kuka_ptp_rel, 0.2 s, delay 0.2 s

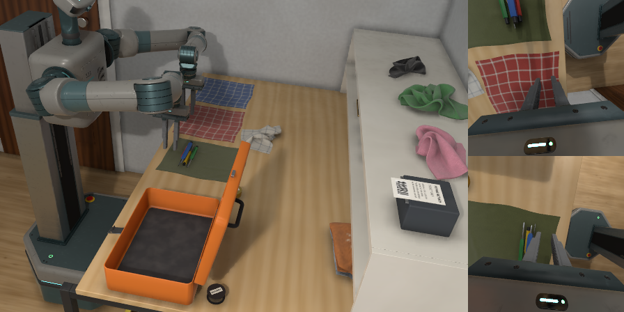R joints 108 17 -108 125 -81 80 13, 435 -60 76, 0 -16 -99, -100 1 -1, 28. L joints 80 50 -75 136 91 -100 -4, 429 220 77, 0 1 -100, -100 0 0, 28. Torso joints 588. Base. Camera 875 -1472 1068, -11 81 -57, 98 18 6

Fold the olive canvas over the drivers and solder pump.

R: PTP_REL {A1 -1.06, A2 2.66, A3 -0.56, A4 2.45, A5 -2.69, A6 -1.43, A7 0.38}
L: PTP_REL {A1 -0.55, A2 -5.60, A3 -1.34, A4 -1.24, A5 -1.62, A6 -0.07, A7 4.21}
